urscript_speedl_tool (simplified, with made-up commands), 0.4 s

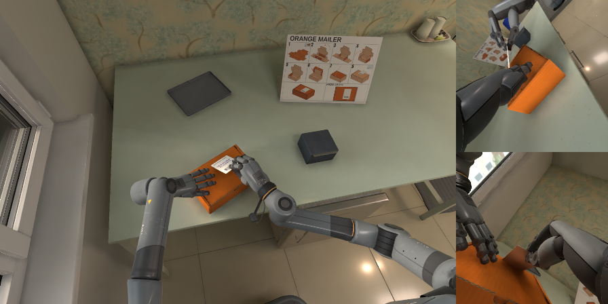R 34 795 460, -52 58 62, -33 -81 49, 0, tips 17 39 123, 24 50 125, 6 51 124, -13 50 120. L -128 885 399, -1 98 21, -86 9 -50, 28, tips 58 -103 74, 33 -142 96, 6 -153 101, -22 -144 97. Base. Camera 1938, 1 84 55, 100 -2 0

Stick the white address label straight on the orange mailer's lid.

right: speedl(in_tool([-0.001, -0.008, 0.000, 0.00, 0.00, 0.00]), a=5)
right: rq_move(255)
right: set_thumb([0.000, 0.000, 0.000])
right: set_index([0.000, 0.000, 0.000])
right: set_middle([0.000, 0.000, 0.000])
right: set_ring([0.000, 0.000, 0.000])
left: speedl(in_tool([0.000, 0.000, 0.000, 0.00, 0.00, 0.00]), a=5)
left: rq_move(186)
left: set_thumb([0.000, 0.000, 0.000])
left: set_index([0.000, 0.000, 0.000])
left: set_middle([0.000, 0.000, 0.000])
left: set_ring([0.000, 0.000, 0.000])
set_base([0.000, 0.000, 0.000])
